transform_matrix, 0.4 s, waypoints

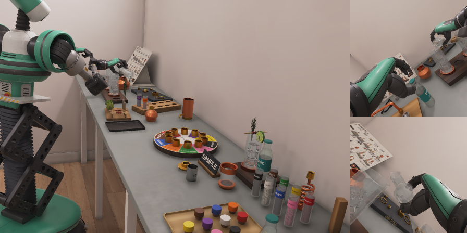R 715 -140 173, 62 -44 -65, 64 -20 75, 48, tips 15 13 124, 24 76 125, 7 76 125, -10 43 56, -22 42 51. L 745 168 191, 32 -48 -82, -46 67 -58, 40, tips 15 -19 124, 24 -75 125, 6 -75 125, -10 -40 66, -21 -39 60. Base. Camera -1133 -1315 568, 88 37 -30, 41 -91 7
right matrix: 0.457 0.637 0.621 0.715 0.875 -0.197 -0.442 -0.140 -0.159 0.746 -0.647 0.173; gripper: 0.048; thumb: 0.015 0.013 0.124; index: 0.024 0.076 0.125; middle: 0.007 0.076 0.125; ring: -0.010 0.043 0.056; little: -0.022 0.042 0.051
left matrix: -0.829 -0.462 0.315 0.745 -0.559 0.674 -0.483 0.168 0.011 -0.577 -0.817 0.191; gripper: 0.040; thumb: 0.015 -0.019 0.124; index: 0.024 -0.075 0.125; middle: 0.006 -0.075 0.125; ring: -0.010 -0.040 0.066; little: -0.021 -0.039 0.060
base: 0.000 0.000 0.000

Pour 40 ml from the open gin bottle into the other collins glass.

right matrix: 0.458 0.632 0.625 0.715 0.885 -0.387 -0.258 -0.133 0.079 0.672 -0.737 0.167; gripper: 0.034; thumb: 0.016 0.044 0.117; index: 0.023 0.064 0.123; middle: 0.007 0.060 0.119; ring: -0.010 0.044 0.056
left index: 0.024 -0.074 0.125; middle: 0.006 -0.074 0.125; little: -0.020 -0.039 0.059
